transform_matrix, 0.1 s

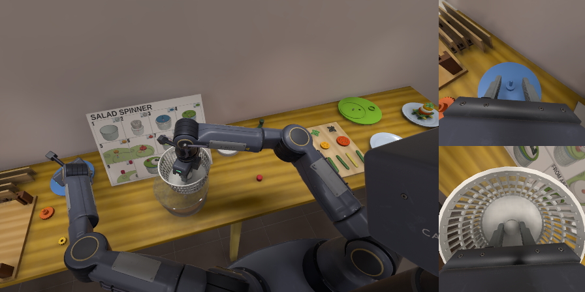R 459 223 150, 7 11 -99, 82 -57 0, 33. L 665 694 67, 61 51 -60, 64 -77 0, 45. Base. Camera -1 212 840, 62 -15 -77, -26 -97 -2
right matrix: 0.567 0.821 0.073 0.459 0.813 -0.571 0.111 0.223 0.133 -0.004 -0.991 0.150; gripper: 0.033
left matrix: 0.462 0.644 0.610 0.665 0.390 -0.765 0.512 0.694 0.796 0.002 -0.605 0.067; gripper: 0.045
base: 0.000 0.000 0.000

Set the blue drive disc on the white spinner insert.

right matrix: 0.567 0.820 0.075 0.452 0.813 -0.572 0.112 0.247 0.135 -0.003 -0.991 0.119; gripper: 0.029
left matrix: 0.463 0.644 0.609 0.670 0.385 -0.765 0.516 0.699 0.799 -0.005 -0.602 0.043
